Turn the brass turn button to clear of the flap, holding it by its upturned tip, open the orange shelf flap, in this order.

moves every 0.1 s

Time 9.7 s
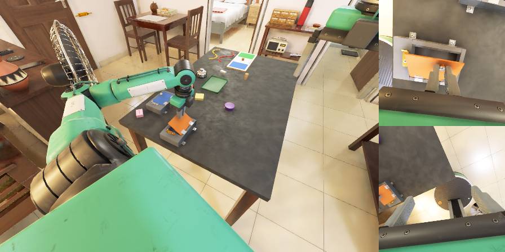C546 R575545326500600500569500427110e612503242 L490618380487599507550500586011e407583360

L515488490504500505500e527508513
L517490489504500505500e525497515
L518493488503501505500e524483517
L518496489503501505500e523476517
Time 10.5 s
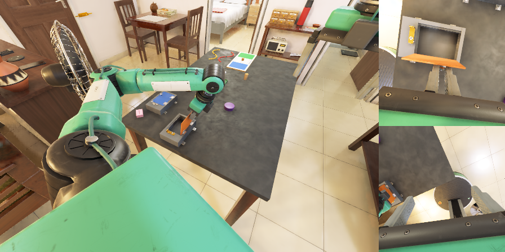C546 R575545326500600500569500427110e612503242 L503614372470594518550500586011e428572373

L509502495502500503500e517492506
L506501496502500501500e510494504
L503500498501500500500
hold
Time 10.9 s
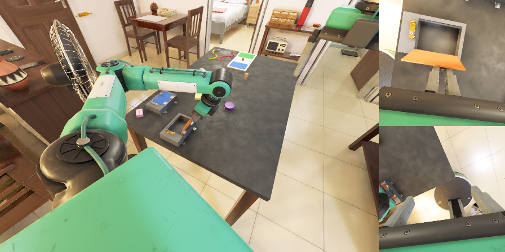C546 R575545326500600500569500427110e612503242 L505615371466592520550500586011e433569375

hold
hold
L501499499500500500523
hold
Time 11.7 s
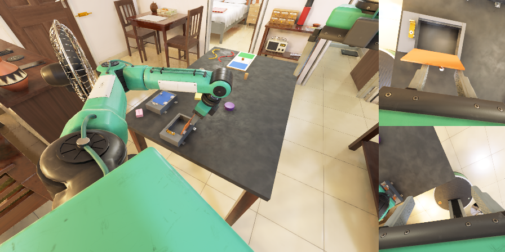C546 R575545326500600500569500427110e612503242 L506614370466592519550500586050e433569375

L507488494501500500525e508489504
L511479492e515482505
L514472491500500500529e516473506
Re500501502 L513467491e516468505
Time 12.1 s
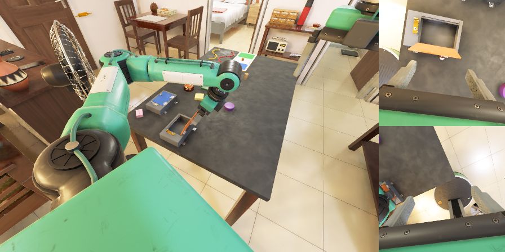C546 R575545326500600500569500427110e612503242 L511605368467592520550500586100e439561377

Re500502502 L510466493500500500514e513469503
L507471495e509473501
L503480496e505482500
L501489497e503492500
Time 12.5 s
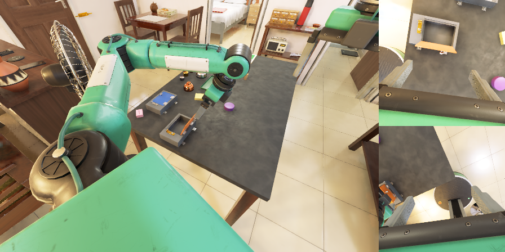C546 R575545326500600500569500427110e612503242 L513595366467592520550500586110e442550378

Le503497500
hold
hold
hold
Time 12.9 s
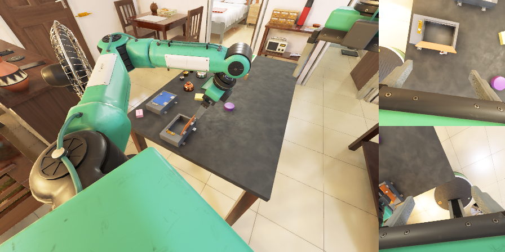C546 R575545326500600500569500427110e612503242 L513595366467592520550500586110e442549378

hold
hold
hold
hold
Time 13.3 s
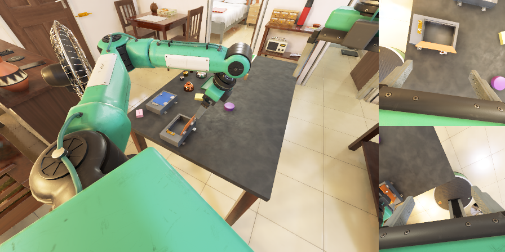C546 R575545326500600500569500427110e612503242 L513595366467592520550500586110e442549378

done
